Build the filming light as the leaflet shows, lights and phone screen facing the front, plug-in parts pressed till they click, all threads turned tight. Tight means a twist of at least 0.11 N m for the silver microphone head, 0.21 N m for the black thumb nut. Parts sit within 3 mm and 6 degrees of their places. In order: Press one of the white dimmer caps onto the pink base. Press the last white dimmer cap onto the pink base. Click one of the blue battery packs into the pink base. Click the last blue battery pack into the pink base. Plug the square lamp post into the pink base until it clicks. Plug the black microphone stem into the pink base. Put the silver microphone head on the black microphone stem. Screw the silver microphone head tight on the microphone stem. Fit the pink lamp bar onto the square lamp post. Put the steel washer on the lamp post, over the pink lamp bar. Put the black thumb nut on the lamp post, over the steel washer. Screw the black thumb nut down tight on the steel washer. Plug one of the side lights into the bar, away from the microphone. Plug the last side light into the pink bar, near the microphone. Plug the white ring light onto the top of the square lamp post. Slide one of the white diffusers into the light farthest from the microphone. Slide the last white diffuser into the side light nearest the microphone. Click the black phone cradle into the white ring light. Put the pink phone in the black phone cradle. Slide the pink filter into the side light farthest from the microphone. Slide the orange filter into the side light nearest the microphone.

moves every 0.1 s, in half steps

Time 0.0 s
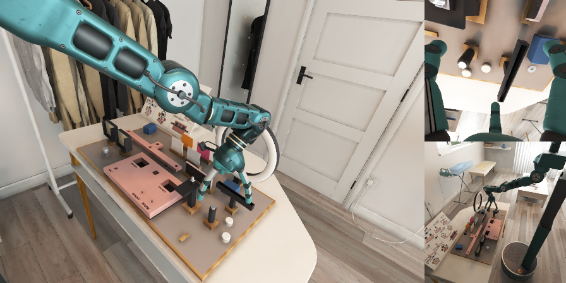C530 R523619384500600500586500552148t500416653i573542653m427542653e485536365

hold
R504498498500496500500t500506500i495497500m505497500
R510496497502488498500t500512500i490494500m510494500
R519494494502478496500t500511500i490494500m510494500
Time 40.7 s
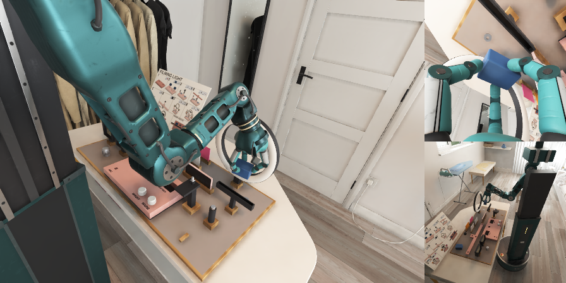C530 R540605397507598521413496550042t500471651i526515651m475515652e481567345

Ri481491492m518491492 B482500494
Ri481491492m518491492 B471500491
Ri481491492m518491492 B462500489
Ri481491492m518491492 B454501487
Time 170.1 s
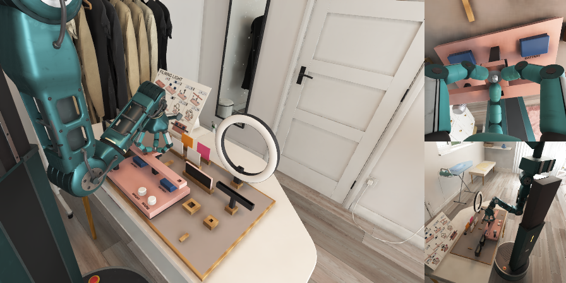C530 R462614420498600500509500400023t500479637i517510636m483510636e437584349

hold
hold
hold
hold
R500488500
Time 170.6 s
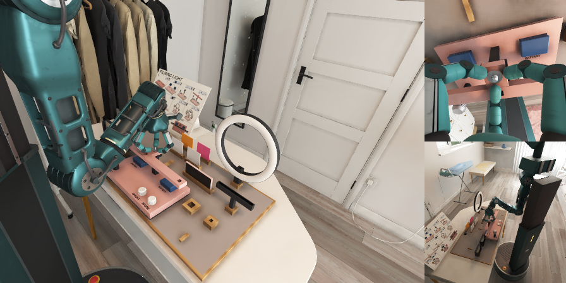C530 R462614420498600500509500400028t500478636i519511636m481511636e437584349

R500476498
R502466500
R502460504502500502500
R502456520504496500500
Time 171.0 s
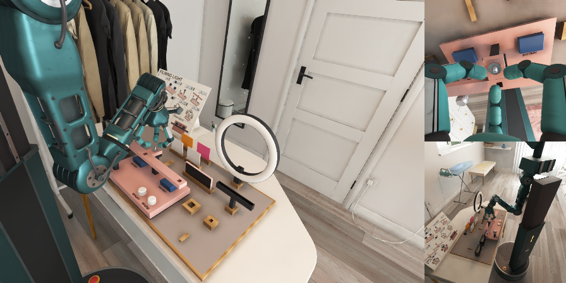C530 R462607420498600501509501400028t500478636i519511636m481511636e439584352

R500454540504490496500
R498456564507486495500
R496458582511482495500
R493460592513478495500
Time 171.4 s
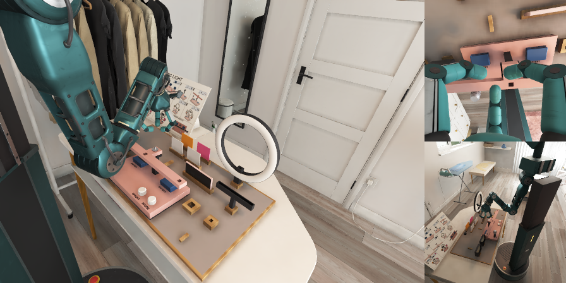C530 R462597433501600507519506402028t500478636i519511636m481511636e444582365

R491462592511478493500
R490464583509482493500
R491466573509484495500
R495474554506488497500
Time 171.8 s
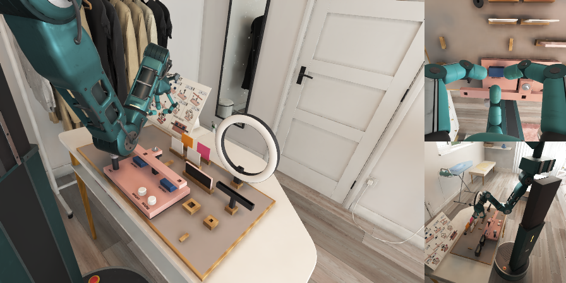C530 R460589452504599513534511407028t500478636i519511636m481511636e448577380

R499484532504492496500
R501492514
hold
hold
